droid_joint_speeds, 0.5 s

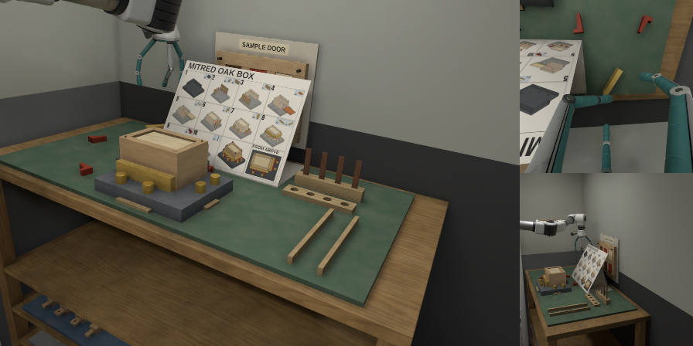R joints 74 52 -64 68 76 -92 -7, 672 -499 190, 10 3 -99, 93 35 10, 96, tips 0 8 193, 67 39 199, -67 39 200. Torso joints 470. Base. Camera -662 -537 456, 90 -20 -39, -19 -98 8

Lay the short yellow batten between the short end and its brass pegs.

[-0.19, -0.04, -0.07, -0.10, -0.02, 0.28, -0.05, 0.45, 0.000, 0.000, 0.000, 0.000, 0.000, 0.000, 0.000, 0.000, 0.000, 0.000, 0.000, 0.000, 0.000]
